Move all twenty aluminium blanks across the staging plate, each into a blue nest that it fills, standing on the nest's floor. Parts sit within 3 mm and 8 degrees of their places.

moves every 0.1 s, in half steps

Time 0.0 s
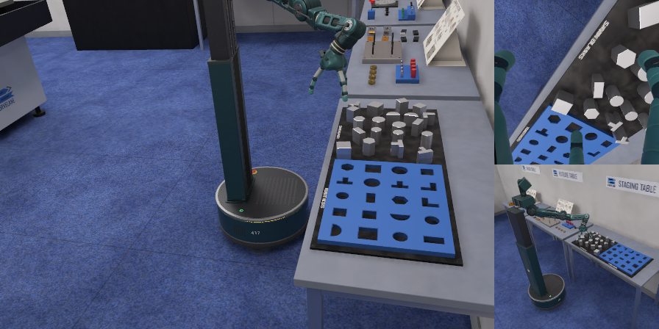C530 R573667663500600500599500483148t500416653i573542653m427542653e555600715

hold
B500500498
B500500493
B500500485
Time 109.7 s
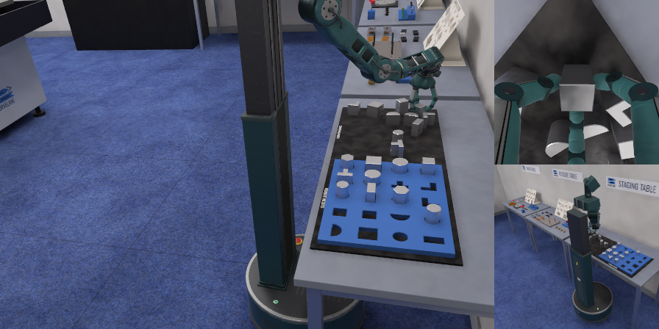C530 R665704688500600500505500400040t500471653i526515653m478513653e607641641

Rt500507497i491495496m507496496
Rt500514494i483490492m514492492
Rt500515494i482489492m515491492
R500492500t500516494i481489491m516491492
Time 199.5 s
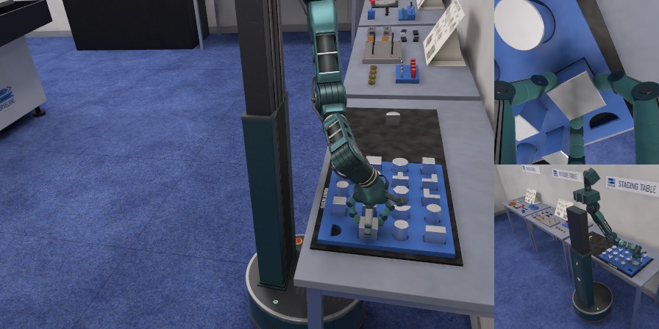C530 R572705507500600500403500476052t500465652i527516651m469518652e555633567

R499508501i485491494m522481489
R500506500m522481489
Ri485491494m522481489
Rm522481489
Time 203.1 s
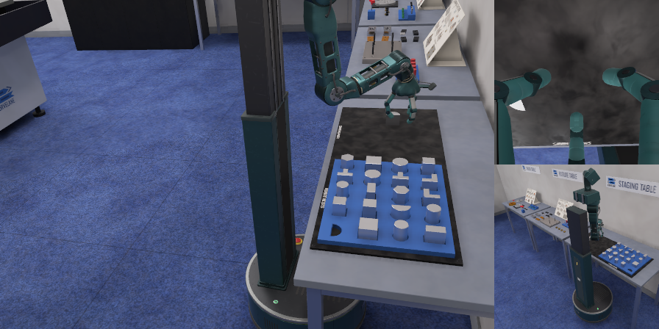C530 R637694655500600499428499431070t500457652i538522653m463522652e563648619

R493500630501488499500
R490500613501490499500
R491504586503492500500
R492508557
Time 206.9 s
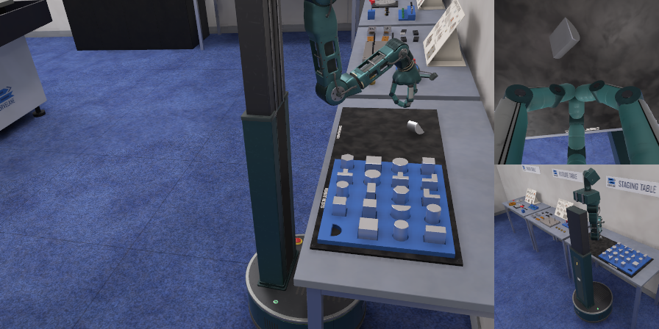C530 R637683647500600501417501445000t500490646i506504645m493504645e563648619

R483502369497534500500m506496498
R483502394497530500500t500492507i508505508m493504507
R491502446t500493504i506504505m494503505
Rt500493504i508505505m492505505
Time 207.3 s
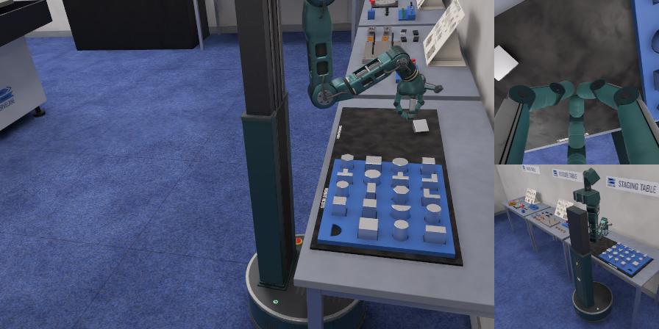C530 R634683626500600501408501462009t500485651i510506650m489506650e556649616

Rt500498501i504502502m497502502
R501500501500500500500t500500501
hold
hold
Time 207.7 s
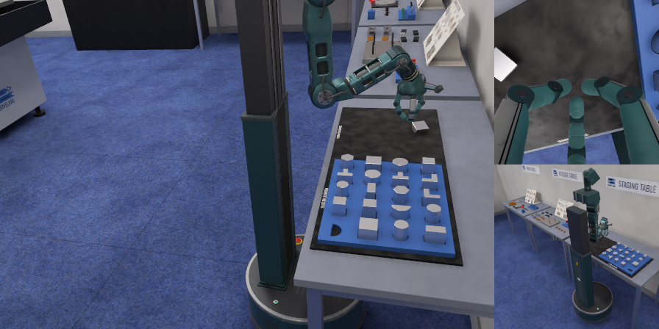C530 R634683626500600501408500462016t500484652i514508652m486508652e556649616

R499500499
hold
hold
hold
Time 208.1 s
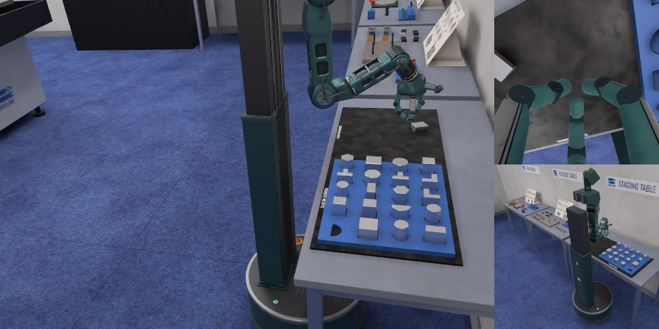C530 R634683626500600500408501462016t500484652i514508652m486508652e556649616

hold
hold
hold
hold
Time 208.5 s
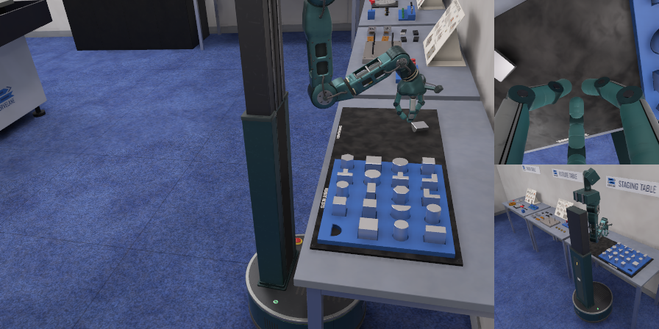C530 R634683626500600500408500462016t500484652i514508652m486508652e556649616

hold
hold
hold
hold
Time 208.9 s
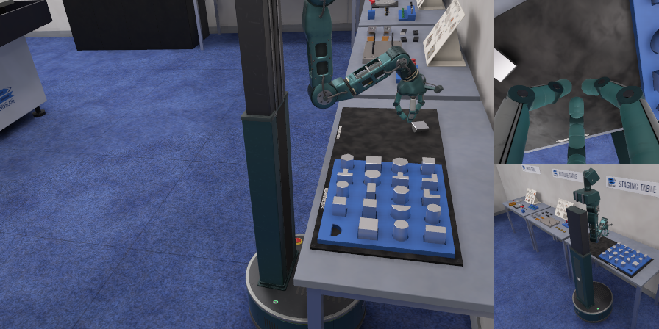C530 R634683626500600500408500462016t500484652i514508652m486508652e556649616

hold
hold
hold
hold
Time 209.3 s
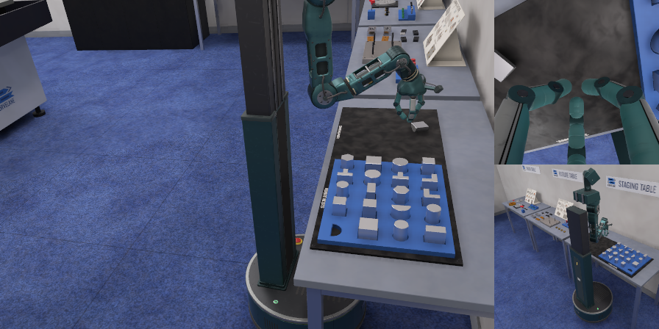C530 R634683626500600500408500462016t500484652i514508652m486508652e556649616

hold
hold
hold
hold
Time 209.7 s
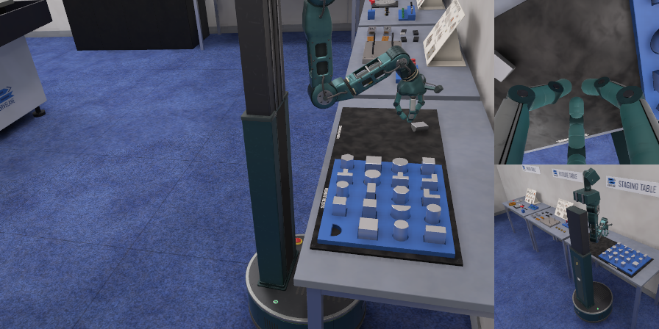C530 R634683626500600500408500462016t500484652i514508652m486508652e556649616

hold
R503502494493494499500t500498500i501501500m498501500
R508506486483484497500t500493500i506504500m494504500
R517508474469468497500t500487500i511506500m489506500
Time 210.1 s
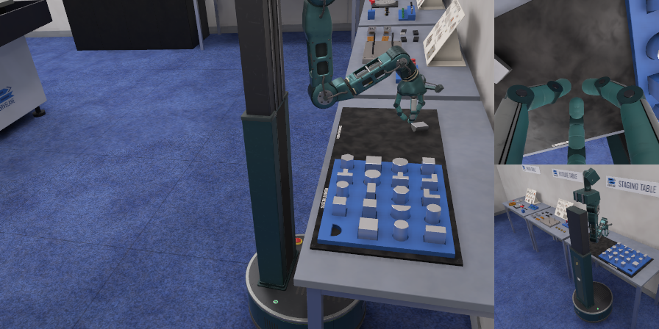C530 R635684625501600495410499457020t500482652i515509652m484509652e556649616

R527508462456454496500t500484500i515509500m485508500
R536506457445442496500t500482500i516509500m484509500
R545500457438434495500t500483500i516509500m484509500
R552490467436428496500
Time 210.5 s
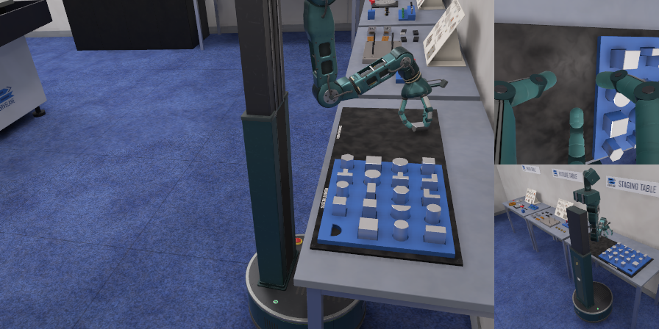C530 R643685615514590460434478428060t500461653i532519652m467519652e560648617

R556486477436426499500
R559482491436424502500
R562478502438424503500
R562478516439422505500
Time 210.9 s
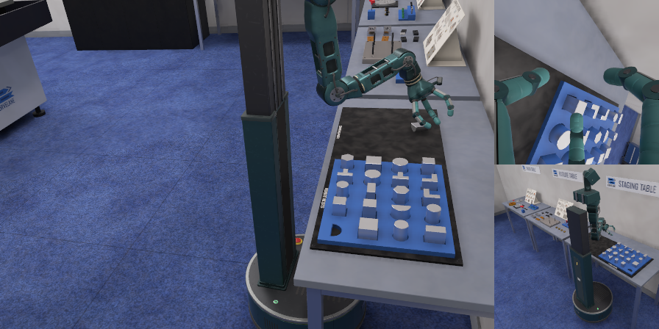C530 R656680612544565438478441422073t500455653i539522652m461522652e565648619

R560480528439422508500
R556482543441422509500
R553484555441420512500
R546492565441420515500
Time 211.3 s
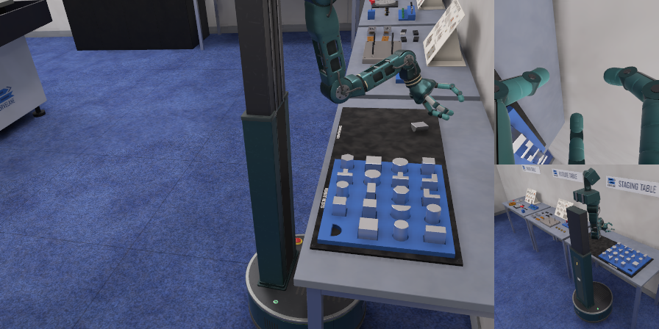C530 R669676621575543449521412457073t500455653i539522652m461522652e569647621

R539498572442422516500
R529506576444422520500
R521512579442422522500
R511520581444422523500
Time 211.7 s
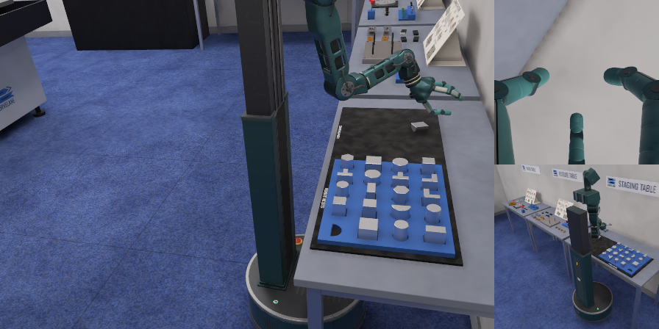C530 R677676638590539481542411516073t500455653i539522652m461522652e572646624

R501528579444422526500
R489532574442424527500
R481536568441426529500
R471540561441426532500
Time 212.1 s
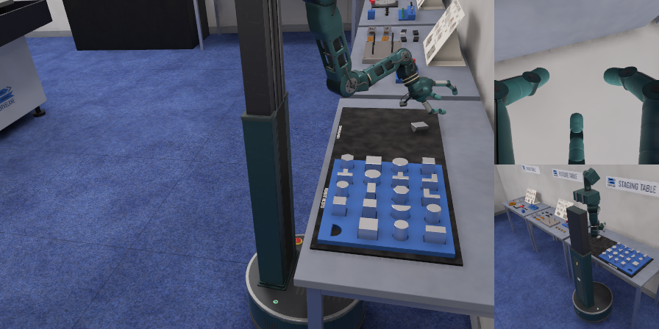C530 R675684655583555511532439572073t500455653i539522652m461522652e575645628

R464542551441428535500
R457540539442430536500
R452536529441430537500
R448534519440432539500
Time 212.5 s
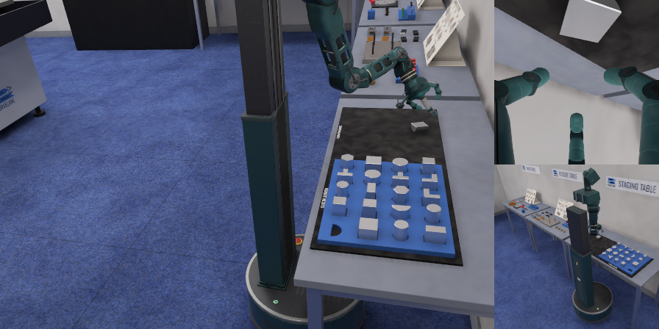C530 R665693664556581518495482598073t500455653i539522652m461522652e578644633

R448528508440436539500
R452518498444444537500
R459510493451452533500
R472506492465466524500
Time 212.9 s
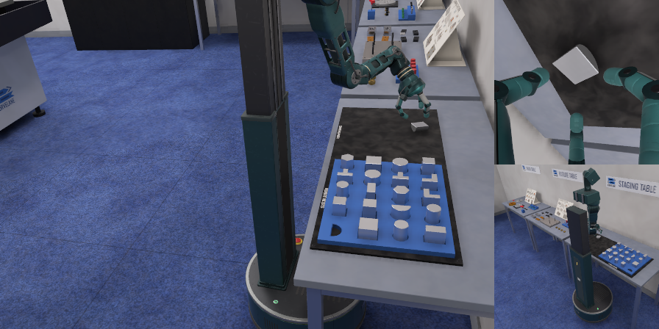C530 R654698664527596498454515588073t500455653i539522652m461522652e580642637

R483502492478480514500
hold
R496500499499498501500
hold
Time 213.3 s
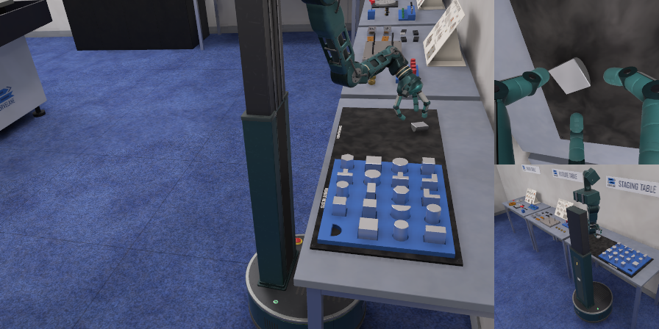C530 R651698662522597490445520581073t500455653i539522652m461522652e580641638

R500500500500500500500
R501502499
R503514497
R504530493503498500500
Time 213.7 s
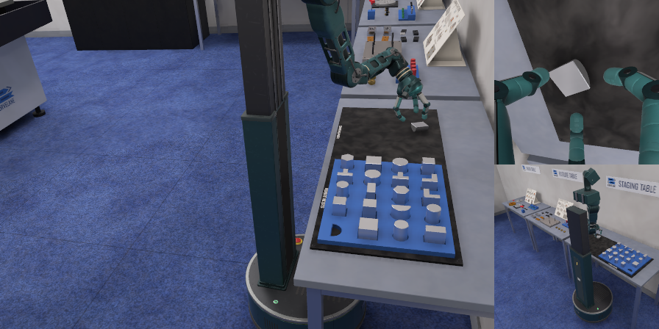C530 R651700662521597491445520581073t500455653i539522652m461522652e580641638

R508538494
R508542494
R508536497
R507530499
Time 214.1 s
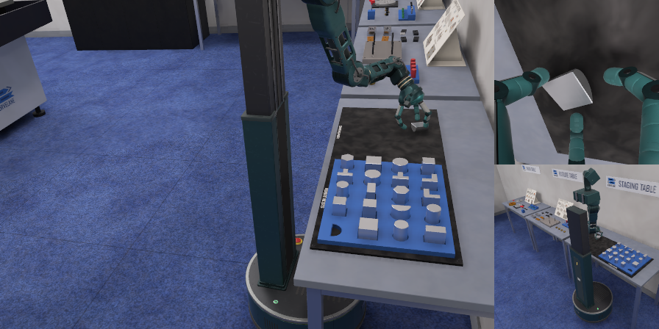C530 R653708661521597492444519581073t500455653i539522652m461522652e581641639

R506522500
R504516499
hold
hold
hold
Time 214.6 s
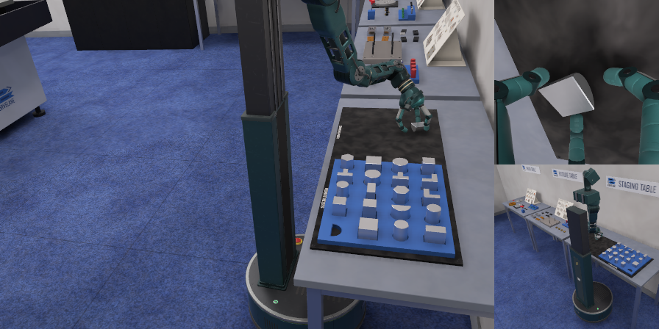C530 R654711661522597492445519581073t500455653i538522652m461522652e583640639

hold
Rt500503500i498499501m502499500
Rt500509500i493496501m507496500
Rt500512500i490494500m510494500
R500502500t500512500i490494500m510494500
Rt500499500i489494500m500500499
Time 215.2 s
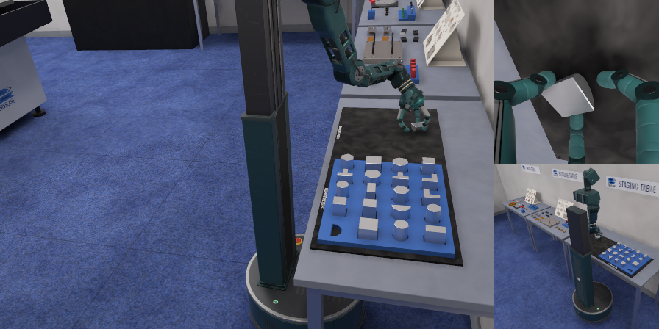C530 R654711661522597492445519581057t500463653i530517653m467519653e583640639

Ri490494500m499500499
Rt500499499i489494500
Ri489494500
Rt500505499i497498498m504498499
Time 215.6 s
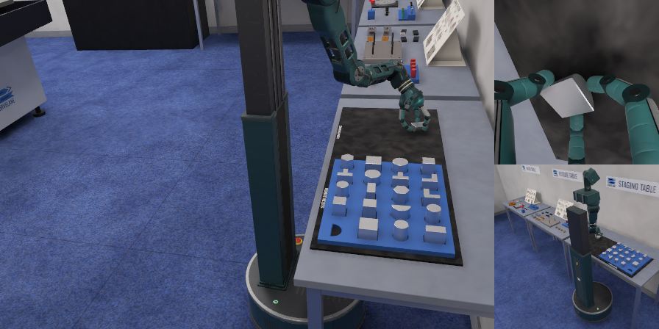C530 R654711661522597492445519581050t500461653i518511653m466520652e583640639

Rt500511497i492496494m512493497
Rt500517495i487492490m520489494
Rt500517495i485491491m521488493
Ri487493493
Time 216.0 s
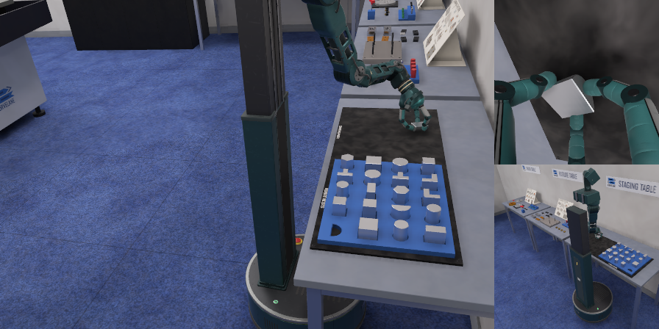C530 R654711661522597492445519581044t500464652i515509650m467519652e583640639

hold
Rt500516495
Ri488494494
hold
R500498500
R500494500
R500488500
R499480499
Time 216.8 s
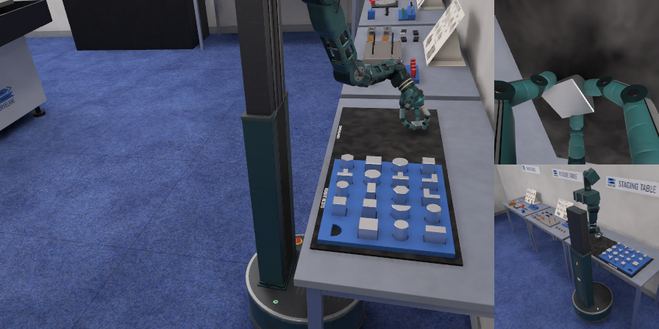C530 R654710661522597492444519581044t500464652i515509650m467519652e582640639

R500470500i489494495
R500458500
R500450500
R499448499
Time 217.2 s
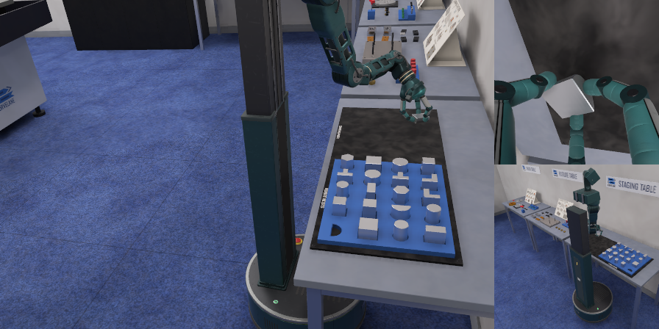C530 R654701661522597492444519581044t500464652i515509650m468519652e581641638

R499448499
R500452500m521488492
R500460500
R500478500
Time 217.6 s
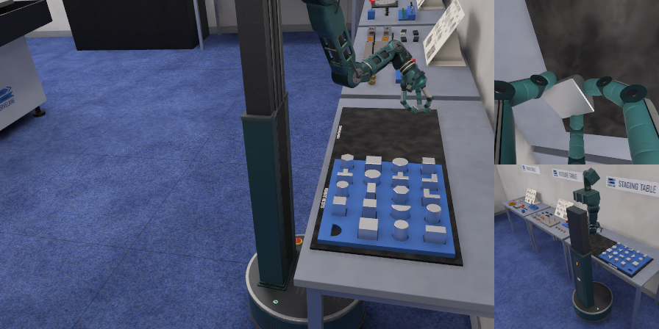C530 R654691661522597492445519581044t500464652i515509650m468519652e581641638

Rt500517494i490495495
R500498500
hold
R500500500
R494504506506504503500
R486510511513506507500
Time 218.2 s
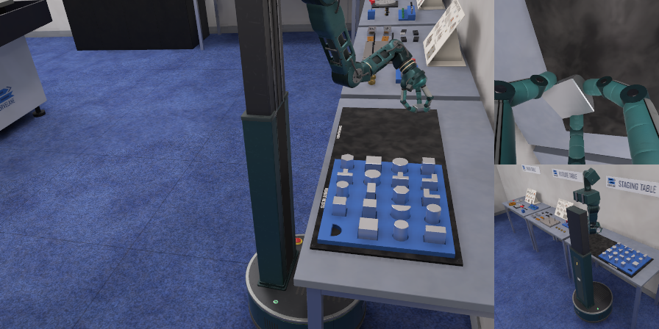C530 R653692661521598493445517582044t500464652i515509650m468519652e581641638

R472524520526512514500
R458538532538518521500
R445542542546526528500i490496496
R437540547551532533500
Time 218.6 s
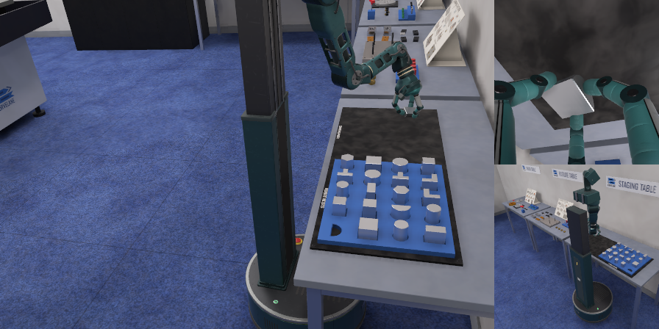C530 R645699668507598516456488589044t500464652i515509650m468519652e580642635

R433532552551536536500
R434522553548538539500
R438512554548540542500
R441502551547542543500
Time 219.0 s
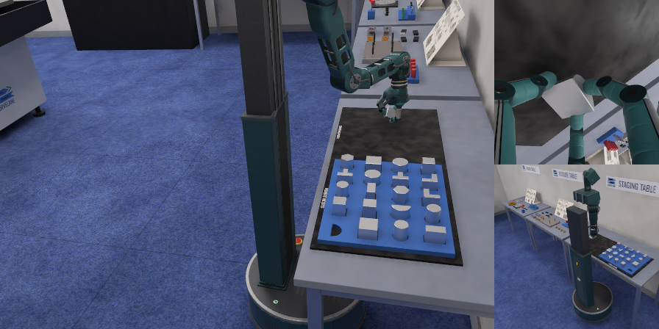C530 R630704681490585551491448585044t500464652i515509651m468519652e578644631

R447490551544544543500
R452484549541544546500i491496496
R459476544541544549500i491496496
R466470540540542551500i491496496
